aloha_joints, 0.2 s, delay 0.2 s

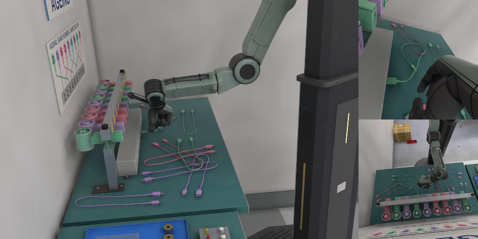R joints -64 20 68 -38 -94 124, 439 407 55, 20 17 -97, 56 -83 -3, 3, tips 22 40 128, 24 73 130, 7 52 89, -13 48 80. Torso joints 779. Base. Camera -916 1089 713, 80 -47 -38, -53 -84 -7
[-1.109, 0.347, 1.189, -0.656, -1.648, 2.161, 0.03, 0.022, 0.040, 0.128, 0.024, 0.073, 0.130, 0.007, 0.052, 0.089, -0.013, 0.048, 0.080, 0.779, 0.000, 0.000, 0.000]

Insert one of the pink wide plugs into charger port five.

[-1.197, 0.447, 0.998, -0.613, -1.780, 2.517, 0.03, 0.022, 0.040, 0.128, 0.024, 0.074, 0.130, 0.007, 0.053, 0.090, -0.013, 0.049, 0.079, 0.779, 0.000, 0.000, 0.000]
